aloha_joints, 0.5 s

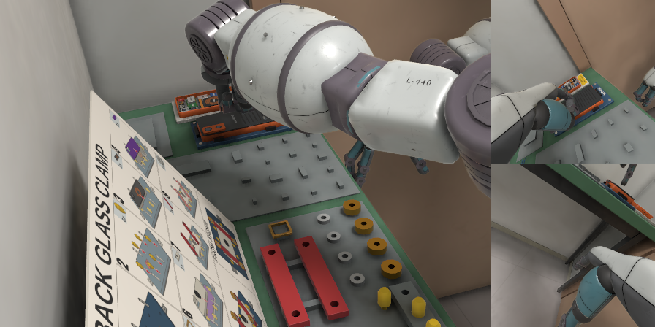R joints -16 13 -15 121 -6 -62 20, 351 -147 677, -9 -2 -100, 99 3 -9, 119, tips 21 -14 152, 30 130 154, 6 130 154. L joints 63 32 -67 93 75 -58 -28, 650 -26 897, 0 -1 -100, -22 98 -1, 0, tips 45 -96 117, 40 -136 150, 7 -50 80. Torso joints 553. Base. Camera 585 902 1407, 6 -84 -54, -99 1 -11
[1.098, 0.553, -1.172, 1.623, 1.316, -1.012, -0.484, 0.00, 0.045, -0.096, 0.117, 0.040, -0.136, 0.150, 0.007, -0.050, 0.080, -0.282, 0.228, -0.257, 2.107, -0.109, -1.078, 0.341, 1.00, 0.021, -0.014, 0.152, 0.030, 0.130, 0.154, 0.006, 0.130, 0.154, 0.553, 0.000, 0.000, 0.000]

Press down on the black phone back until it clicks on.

[1.056, 0.558, -1.177, 1.574, 1.319, -0.974, -0.552, 0.00, 0.045, -0.096, 0.117, 0.040, -0.136, 0.150, 0.007, -0.050, 0.080, -0.278, 0.227, -0.258, 2.105, -0.108, -1.081, 0.340, 1.00, 0.021, -0.014, 0.152, 0.030, 0.130, 0.154, 0.006, 0.130, 0.155, 0.553, 0.000, 0.000, 0.000]
